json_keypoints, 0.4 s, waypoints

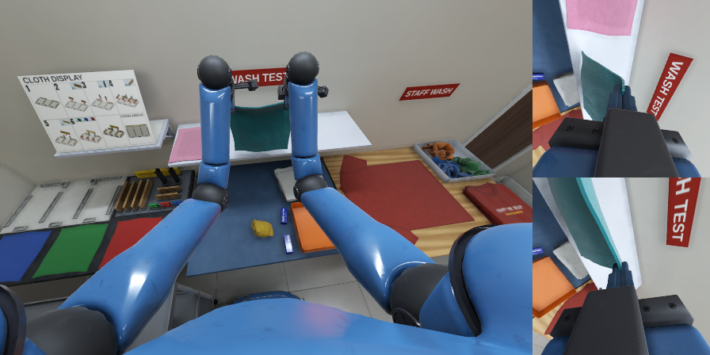R 716 -153 1411, 65 -3 -76, 76 -3 65, 3. L 711 57 1411, 65 -3 -76, 76 -4 65, 6. Base. Head -6 52. Camera 106 -8 1761, 61 -6 -79, -11 -99 0
{"right": {"points": [638.1, -149.8, 1501.8, 707.5, -153.1, 1403.3, 724.9, -153.8, 1418.3]}, "left": {"points": [633.9, 60.8, 1502.3, 721.1, 56.2, 1419.1, 701.6, 57.4, 1402.5]}, "base": [0.0, 0.0, 0.000], "head": [-0.106, 0.906]}

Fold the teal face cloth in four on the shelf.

{"right": {"points": [638.6, -150.5, 1503.8, 708.8, -153.6, 1406.0, 724.0, -154.3, 1419.0]}, "left": {"points": [634.2, 60.4, 1503.4, 719.2, 56.0, 1418.2, 704.0, 56.8, 1405.3]}, "head": [-0.105, 0.908]}
